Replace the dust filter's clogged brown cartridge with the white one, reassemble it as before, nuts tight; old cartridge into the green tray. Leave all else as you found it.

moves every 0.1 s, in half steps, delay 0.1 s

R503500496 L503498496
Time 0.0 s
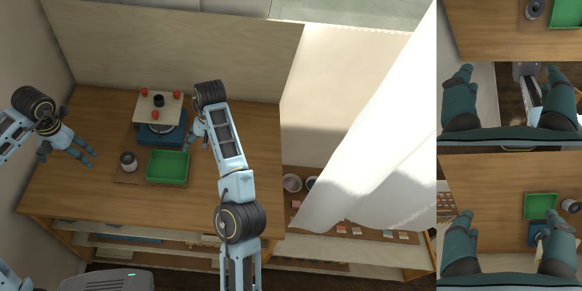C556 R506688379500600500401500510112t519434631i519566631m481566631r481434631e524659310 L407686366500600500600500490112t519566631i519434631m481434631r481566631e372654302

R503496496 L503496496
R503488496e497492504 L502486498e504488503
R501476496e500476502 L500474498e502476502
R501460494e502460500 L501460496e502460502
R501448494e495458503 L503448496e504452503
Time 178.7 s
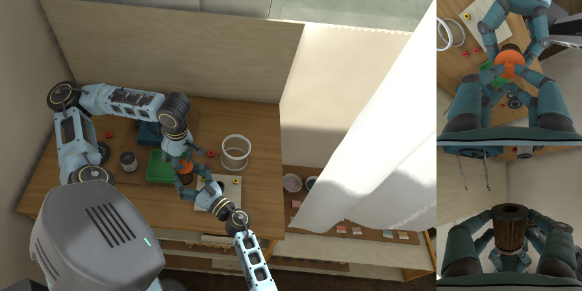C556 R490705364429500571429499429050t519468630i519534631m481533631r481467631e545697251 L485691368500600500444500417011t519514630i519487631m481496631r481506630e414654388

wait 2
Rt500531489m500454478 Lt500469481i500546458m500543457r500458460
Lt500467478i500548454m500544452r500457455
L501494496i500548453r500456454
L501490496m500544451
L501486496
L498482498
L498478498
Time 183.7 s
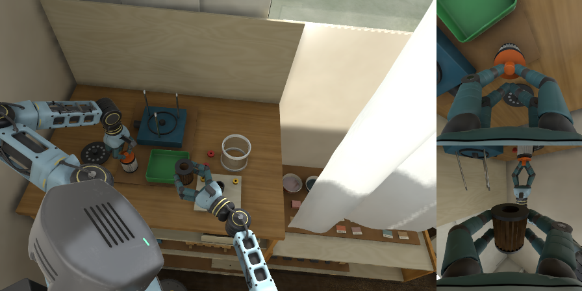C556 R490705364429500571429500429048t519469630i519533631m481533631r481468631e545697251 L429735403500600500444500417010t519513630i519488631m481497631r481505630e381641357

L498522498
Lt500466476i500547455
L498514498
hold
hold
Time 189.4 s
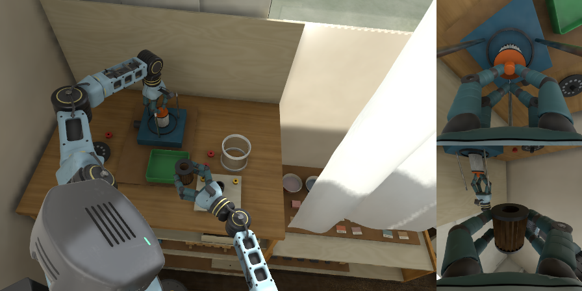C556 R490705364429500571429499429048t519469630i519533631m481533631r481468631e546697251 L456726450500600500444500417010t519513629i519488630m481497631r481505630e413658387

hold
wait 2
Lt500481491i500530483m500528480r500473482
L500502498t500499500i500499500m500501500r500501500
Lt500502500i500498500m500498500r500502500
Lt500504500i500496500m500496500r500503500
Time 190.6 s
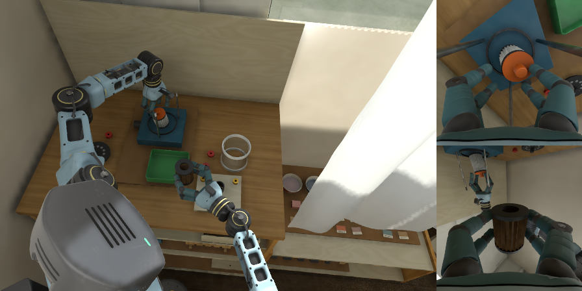C556 R490705364429500571429499429048t519469630i519533631m481533631r481468631e545697251 L457727450500600500444500417070t519546630i519460631m481467632r481534631e413659388

Rt500530490m500454477 Lt500495501i500502501
Lt500487502i500507501
L499496496t500488502
L499488496r500501500
L499472496
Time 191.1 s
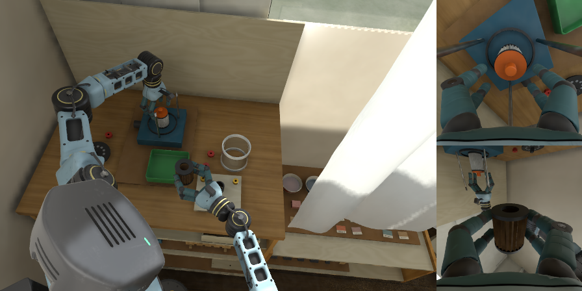C556 R490705364429500571429500429048t519469630i519533631m481532631r481468631e546697251 L456727450500600500444500417070t519544631i519457631m481458631r481541631e413659387

L499448496
L498422498
L501404494500508500500
L502392488500524500500
L508400471500542500500
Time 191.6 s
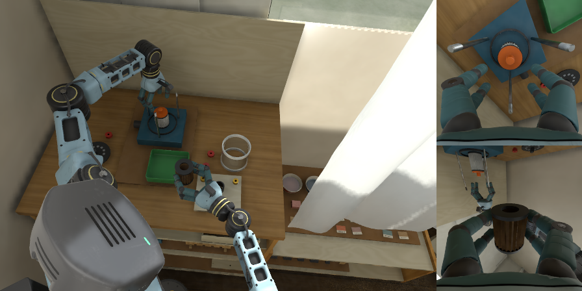C556 R490705364429500571429500429048t519469630i519533631m481532631r481468631e545697251 L457713450500600500442500419068t519542631i519458631m481458631r481542631e412656387

L518420446500552500500
L531444418500558500500
L539460393498560500500e463472480
L543470377498562500500e467472479
L546474371498560500500
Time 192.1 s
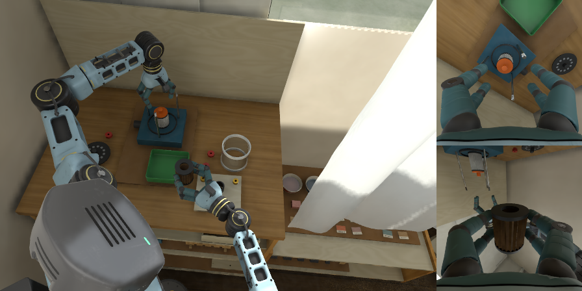C556 R490705364429500571429500429048t519469630i519533631m481532631r481468631e545697251 L462699436500600501415501447068t519542631i519458631m481458631r481542631e406649384

L546476370498560500500
L546476370496560499500
L546476370496562501500
L548474370496562499500
L548476370498562500500
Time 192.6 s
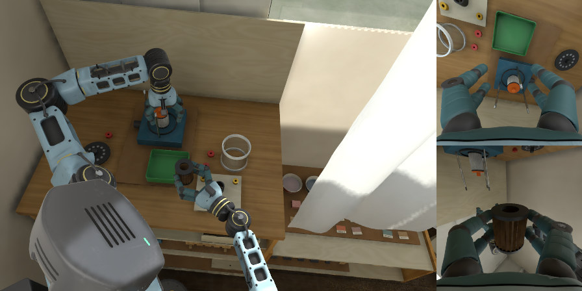C556 R490705364429500571429499429048t519469630i519533631m481532631r481468631e545697251 L471694412500600501401500484068t519542631i519458631m481458631r481542631e401645380

L548476370498562500500
L546476371498560500500
L548474372496560499500
L546476373496562499500
L544478381498562500500
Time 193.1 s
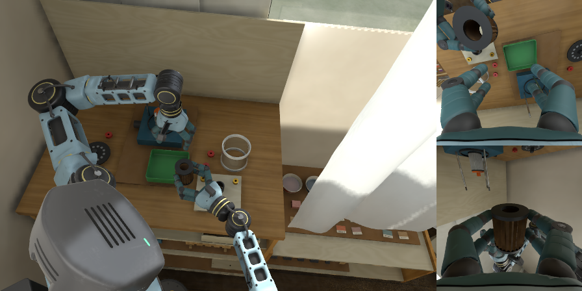C556 R490705364429500571429500429048t519469630i519533631m481532631r481468631e545697251 L482688383500600501405500532068t519542631i519458631m481458631r481542631e406649384

L538482397498562500500
L531486418498562500500
L519492442498550502500
L509496467498530500500
hold
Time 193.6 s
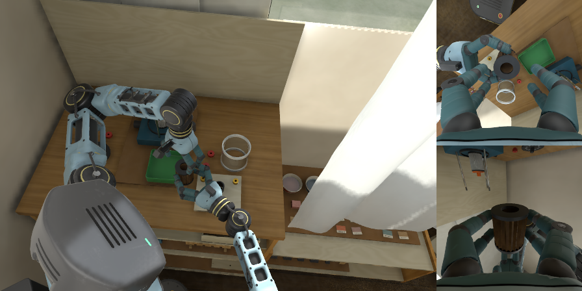C556 R490705364429500571429499429048t519469630i519533631m481532631r481468631e545697251 L489685366500600501427500568068t519542631i519458631m481458631r481542631e422659390

L501498494498504500500
hold
hold
L500514498t500495500i500506500m500505500r500495500
L500530498
